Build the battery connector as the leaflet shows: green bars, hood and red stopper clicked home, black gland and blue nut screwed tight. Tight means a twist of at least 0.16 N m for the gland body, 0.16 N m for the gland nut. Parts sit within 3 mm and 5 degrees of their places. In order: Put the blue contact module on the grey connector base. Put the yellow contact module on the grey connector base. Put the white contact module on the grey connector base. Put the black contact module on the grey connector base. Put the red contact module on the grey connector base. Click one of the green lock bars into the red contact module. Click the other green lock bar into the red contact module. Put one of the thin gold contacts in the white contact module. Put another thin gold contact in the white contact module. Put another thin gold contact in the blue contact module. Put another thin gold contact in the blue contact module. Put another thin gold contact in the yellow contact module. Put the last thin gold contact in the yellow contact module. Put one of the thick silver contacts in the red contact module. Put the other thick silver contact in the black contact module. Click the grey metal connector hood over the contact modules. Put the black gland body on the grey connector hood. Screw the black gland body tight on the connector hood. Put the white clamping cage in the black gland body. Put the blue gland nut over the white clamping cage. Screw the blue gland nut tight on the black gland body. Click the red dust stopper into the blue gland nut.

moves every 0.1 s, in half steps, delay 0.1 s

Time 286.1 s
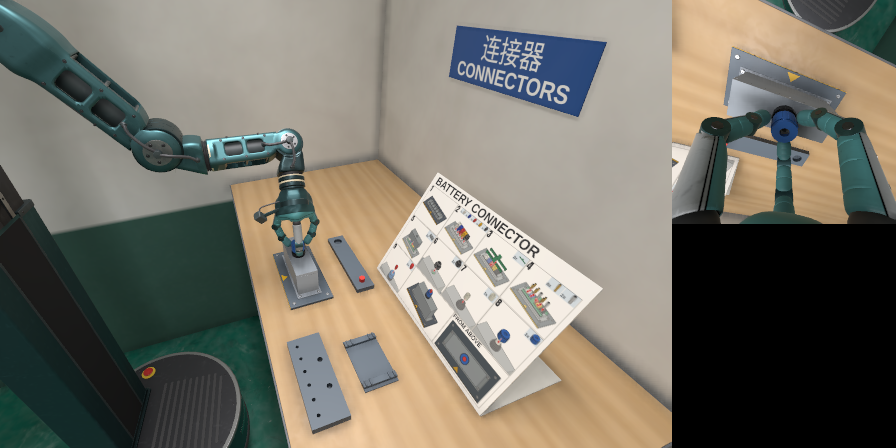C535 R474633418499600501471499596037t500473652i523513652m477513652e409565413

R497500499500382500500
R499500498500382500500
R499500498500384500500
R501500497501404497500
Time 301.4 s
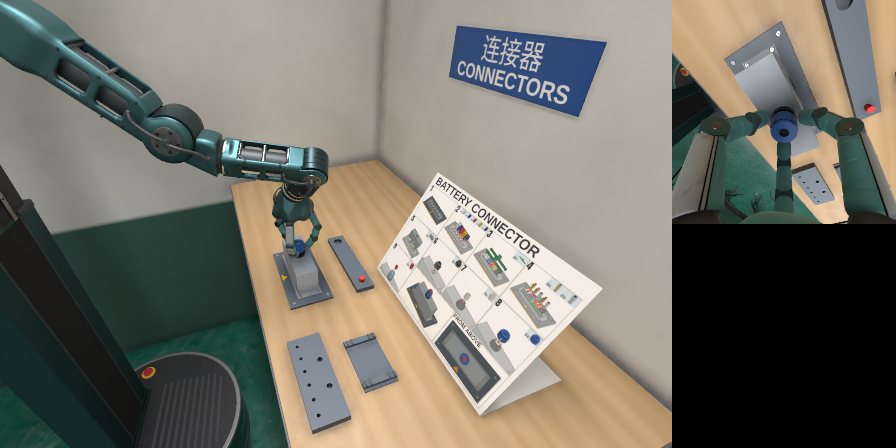C535 R473634418501600500584499446039t500473652i524514653m476514653e424555402

R498498501498384496500
R499500503499384498500
R498500501498384501500
R501498502497384504500
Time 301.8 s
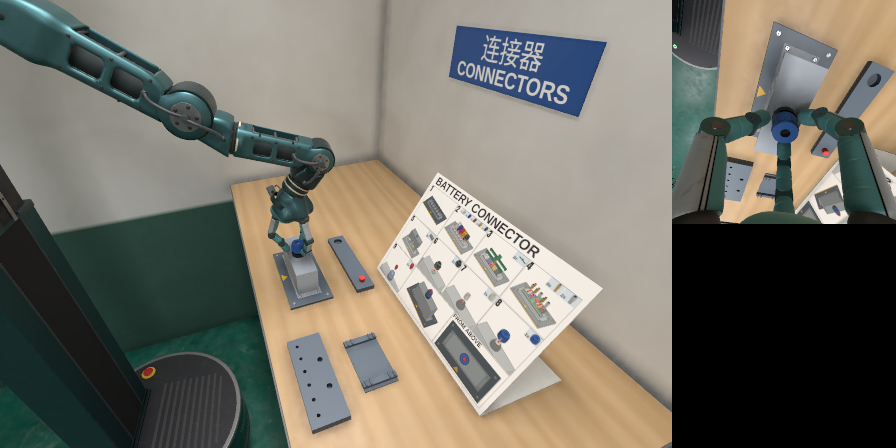C535 R473634418502600501596498527039t500473652i524514653m476514652e431547409

R500500500497384504500
R500502500498386501500
R497502499498386501500
R497500499498386501500
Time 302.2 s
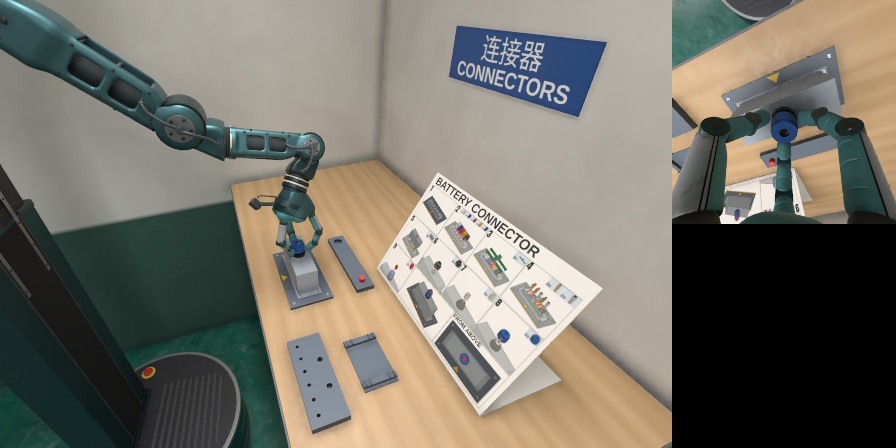C535 R473634418500600501545499589039t500473652i524514653m476514653e423554414

R497498499498418501500
R497500499500462500500
hold
hold
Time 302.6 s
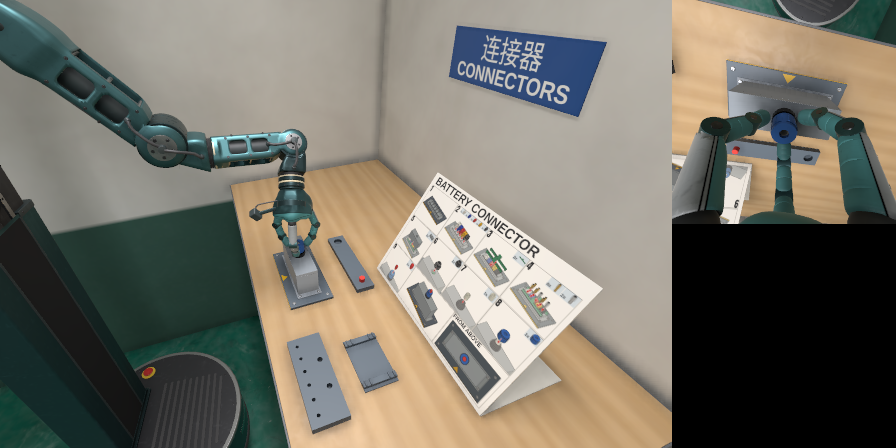C535 R473634418500600500499500600039t500473652i524514653m476514652e412563414

hold
hold
R500500500500502500500t500504500i496498500m503498500
R500500500500506500500t500505500m504497500
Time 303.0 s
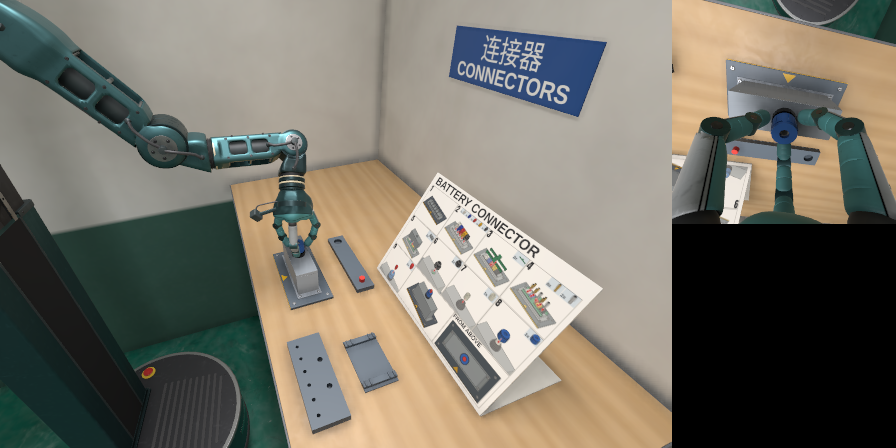C535 R473634418500600500499500600039t500473652i524514653m476514652e412563414

R500500500500520500500i495497500
R500500500500538500500t500505500i495497500m505497500
R500500500500568500500t500505500i495497500m501500500
R500500500500598500500t500502500i499500500
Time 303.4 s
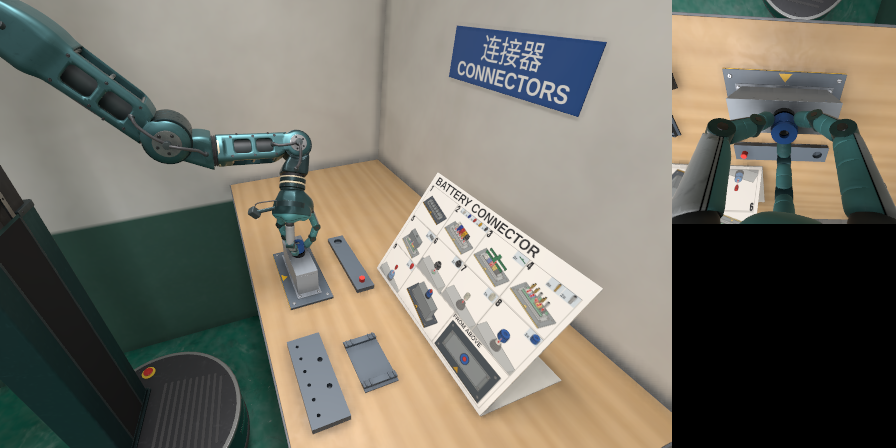C535 R473634418500600500519500598029t500478653i519511653m479512653e415561414

R502500499502612499500t500504498i494496497m507496497
R502500499502616499500t500508496i488493494m513492494
R502500499501616497500t500512494i484491491m517490491
R499498498501616497500m516491492
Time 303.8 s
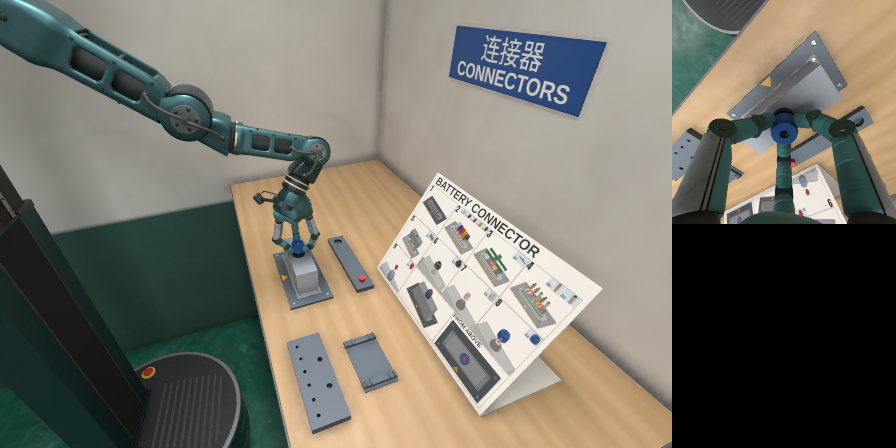C535 R473634418501600501583499555026t500479652i518511653m481511653e428549413

R501498497502616499500
R501498497501616502500
R501498497502616504500
R501498497502612504500
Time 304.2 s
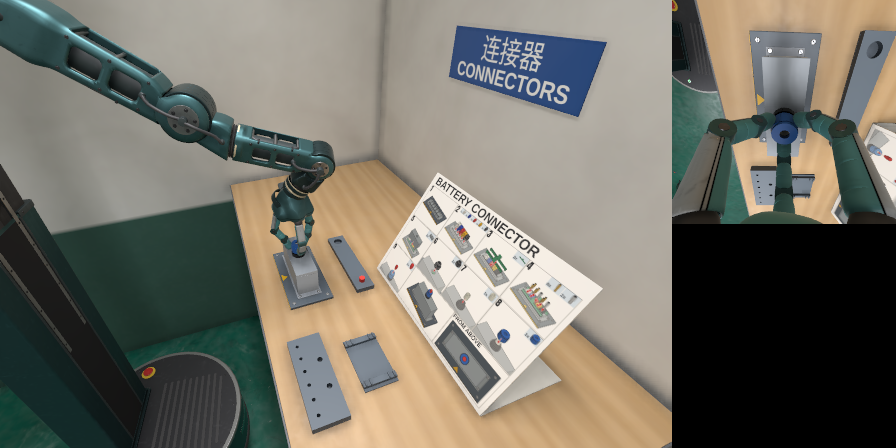C535 R473634418501600499597499475026t500480652i518511652m481511652e431548407

R500498496503596501500
R498498496502580499500
R498498496499570498500
R498498496499568498500
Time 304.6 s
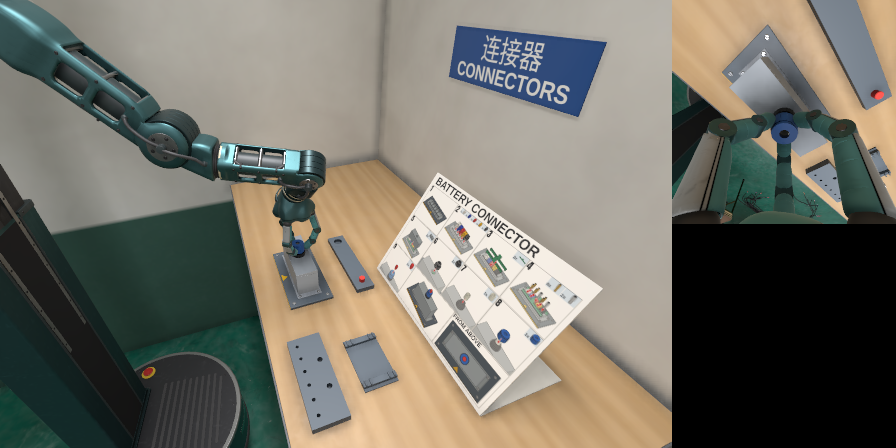C535 R473634418499600500561501421026t500479652i518511652m481511652e422557401

R498498496499568498500
R498498496499568498500
R498498496499568498500
R498498496499568498500
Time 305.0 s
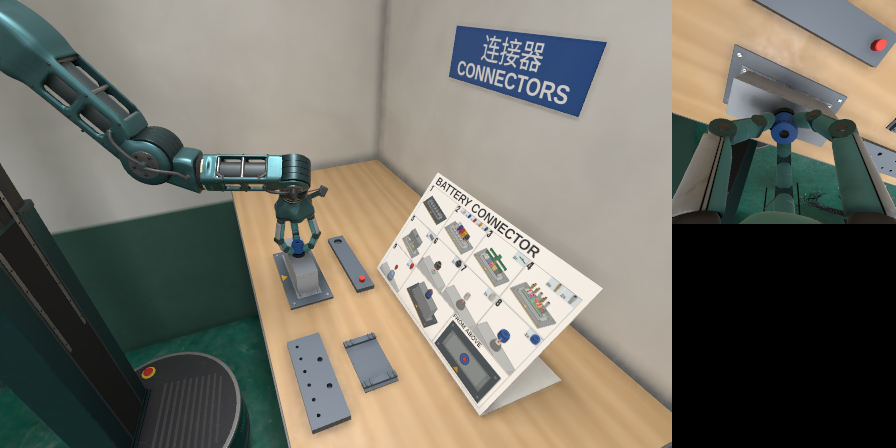C535 R473634418499600500517500402026t500479652i518511652m481511652e413565399

R498498496499568498500
R496498497499568498500
R496498497499568498500
R496498497499568498500
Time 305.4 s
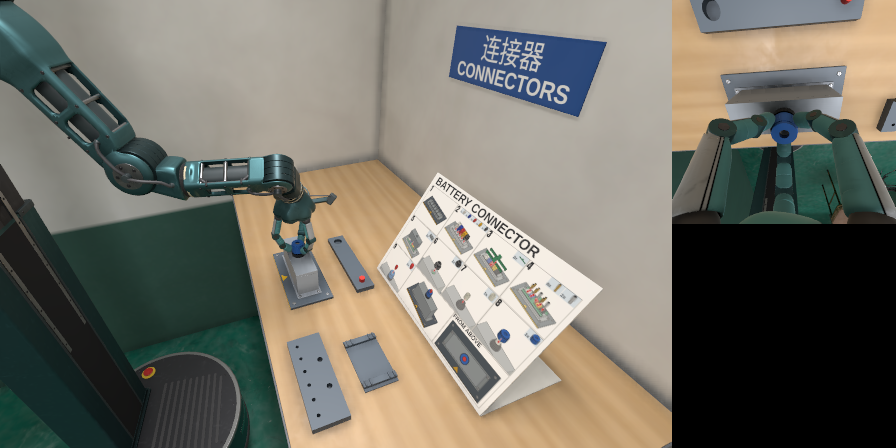C535 R473634418499600500470500405026t500479652i518511652m481511652e404570398

R496498497499568498500
R497498499500498500500
Rm514492493
R502500499i484490492m512493494
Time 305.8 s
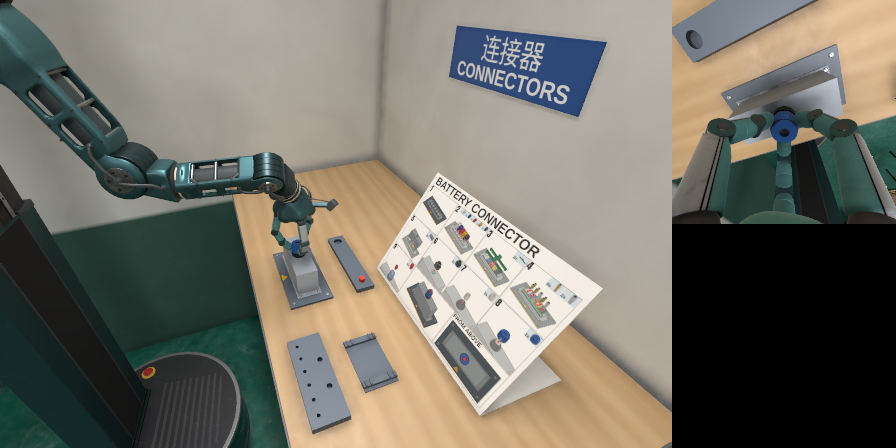C535 R473634418498600501453500412026t500478652i519511652m482510652e399572399

hold
hold
R500498500498524496500i484489492
R502498499498548496500t500518491i478486486m519489489
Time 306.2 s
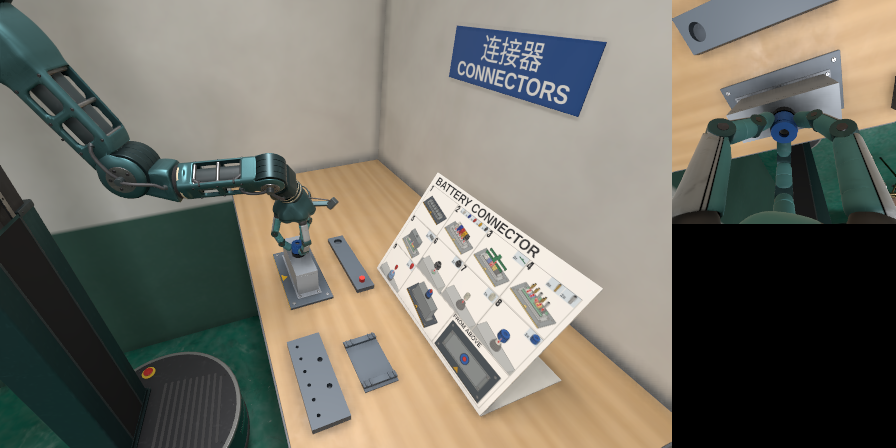C535 R473634418499600500452500412026t500478652i519511652m482510652e400572399

R502496499498556496500t500520490i475484484m522487487
R501496497499552498500t500519491i477485486m520489488
R502496499499546498500t500520490i476484485m523487486
R500498500502540499500i476484485
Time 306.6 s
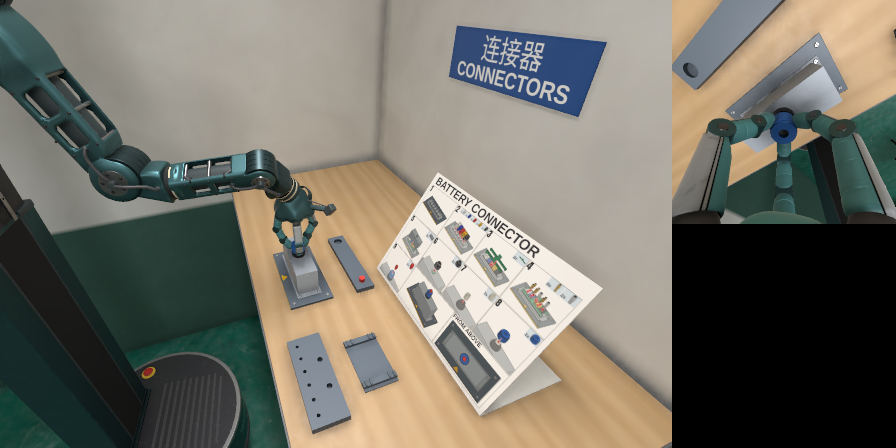C535 R473634418500600500423500436025t500479652i518510652m482511652e394574400

R500498500502526499500i477485485
Ri477484485
Ri476484485
Ri477484485
Ri477484485
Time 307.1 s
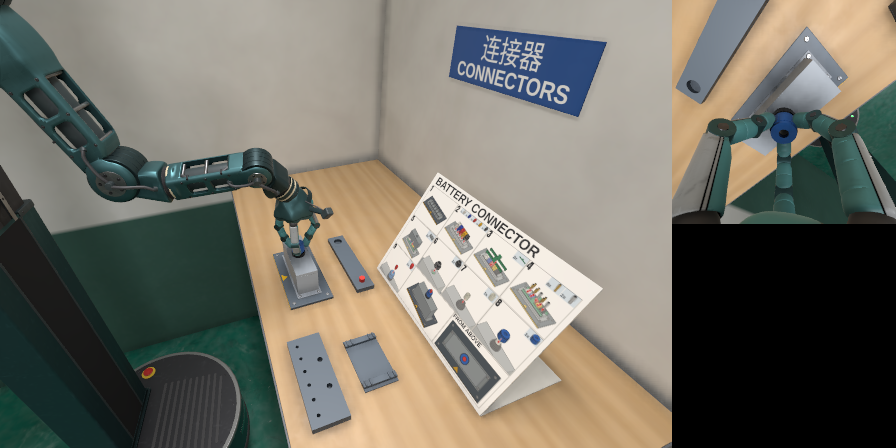C535 R473634418501600500416501446025t500479652i518510652m482511652e393575400

Ri477484485
Ri477484485
R502496499i477484485
Ri477484485
Ri477484485
Ri477484485
Ri477484485
Rt500510496i488491494m512493494
Rt500499500i499500500m501500500
Ri501500500m499500500
Rt500499500i502501500
R498500501498502501500t500498499m500500499
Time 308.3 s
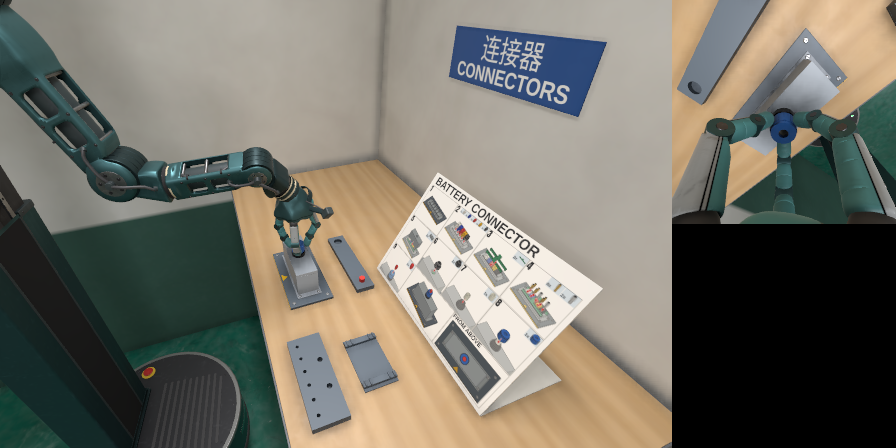C535 R474634418501600500415501447030t500477652i519511652m479512653e393574400

Rt500497500i502501500m499500499
Rt500494500i505503500m496502499
Rt500496501
hold
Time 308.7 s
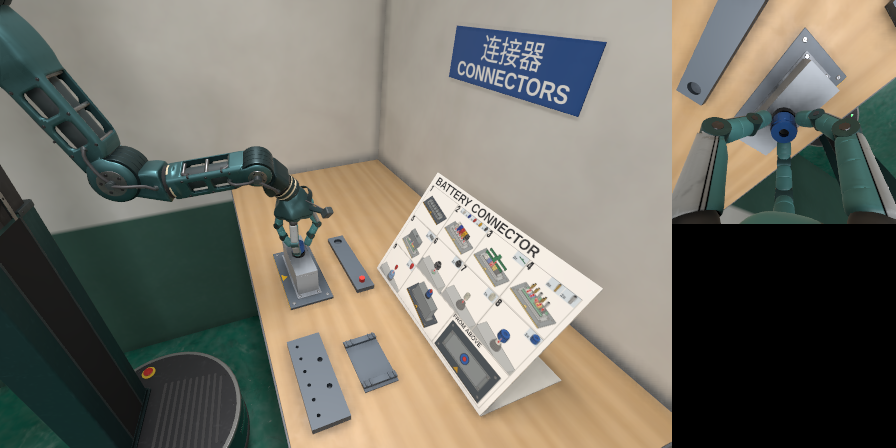C535 R474634418500600500415500448036t500473652i522513652m477513652e393574400

hold
R500494500m500500501
R500482500
R500464500
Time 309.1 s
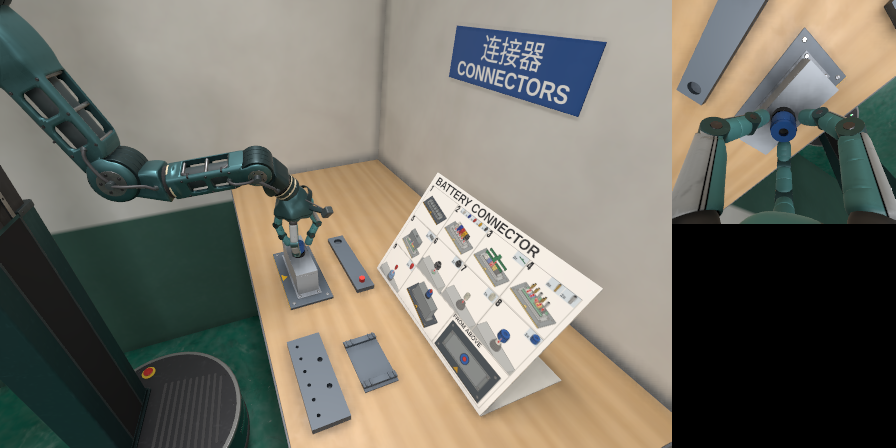C535 R474633418500600500415500448041t500472653i525514652m475515652e393574400

R498452501
R498458501
R500478500
hold
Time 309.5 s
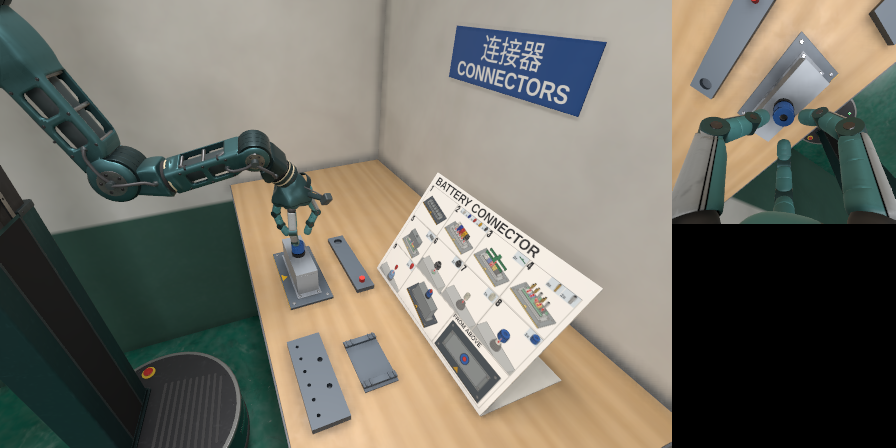C535 R473625418500600500415500448040t500472653i525514652m475514653e393574400

hold
R500500500
B504500502
B516500508
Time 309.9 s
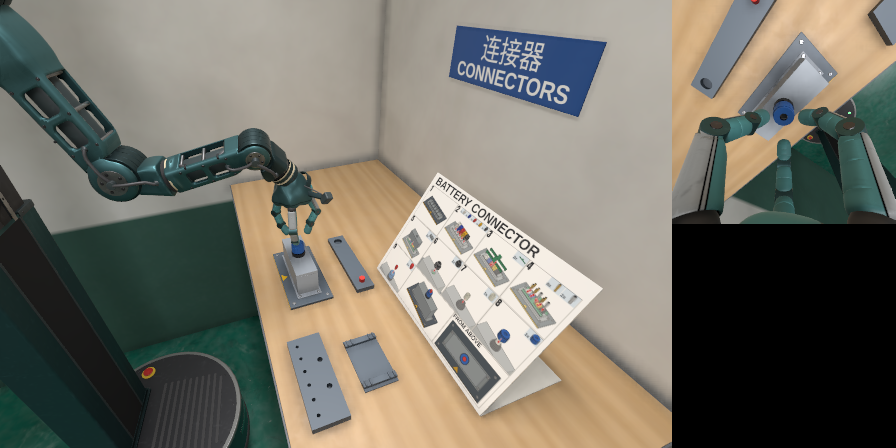C535 R473624418500600500415500448040t500472653i525514652m475514653e393574400

B533500517
B546501524
R513508505 B553501528
B552501526
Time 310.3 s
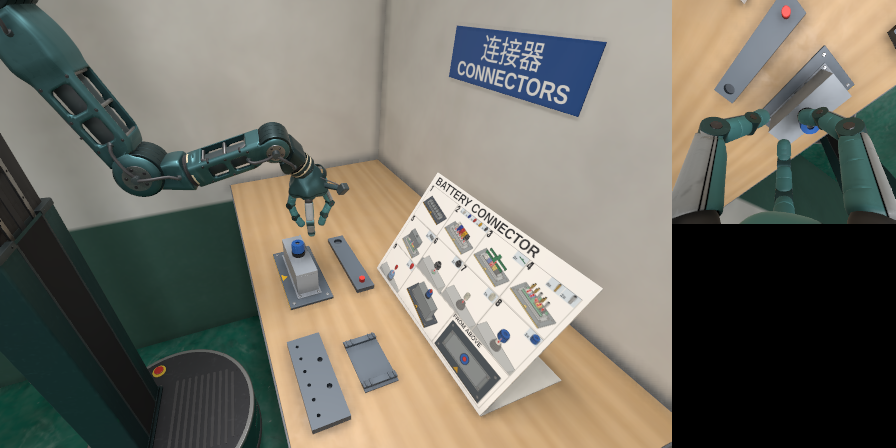C535 R485624427501600500417501444040t500472653i525514652m475514653e404574405

B544501522
B529501515
hold
hold
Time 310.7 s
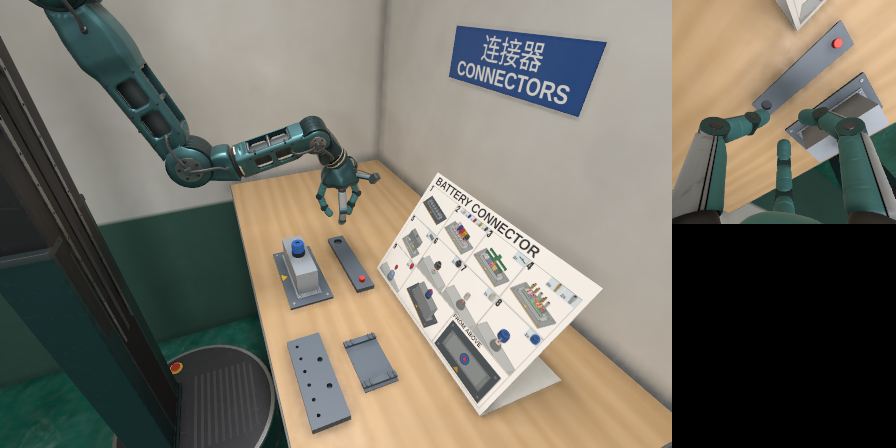C535 R501625440500600499421499439040t500472653i525514652m475514653e421574413

hold
hold
hold
hold
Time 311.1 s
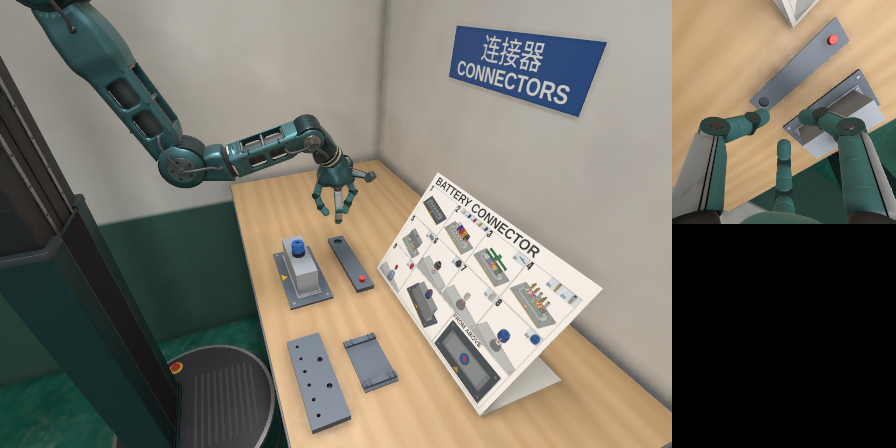C535 R498624438501600500421500439040t500472653i525514652m475514653e421574413

R503502501
hold
hold
hold
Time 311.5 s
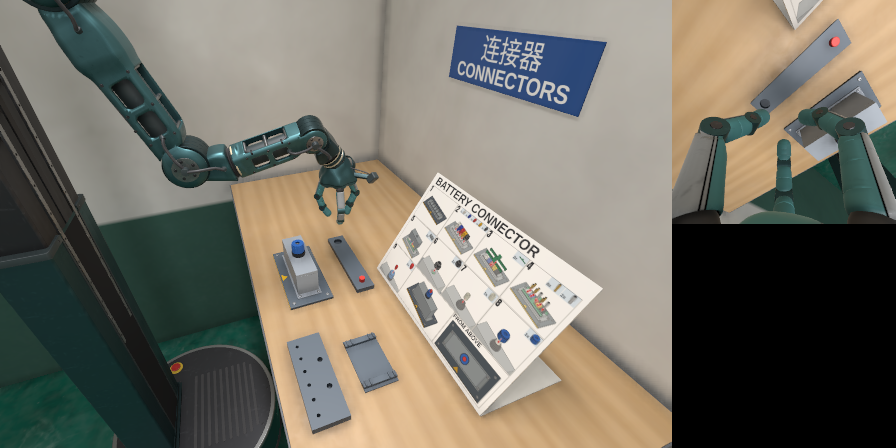C535 R499624439500600500421500439040t500472653i525514652m475514653e421574413

R503500496t500501500m501499500
R515504480t500506500i496498500m505497500
R525506455500502500500
R534518431t500506500i496498500m505497500
